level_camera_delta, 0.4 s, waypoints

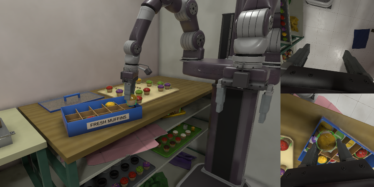R -56 243 791, -10 100 2, -26 -1 -96, 51. L 270 185 436, 0 100 0, 72 0 -69, 94. Base. Camera 358, 0 28 96, 100 2 0

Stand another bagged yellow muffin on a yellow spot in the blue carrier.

R502516500501499500497 L500500500 B500500500
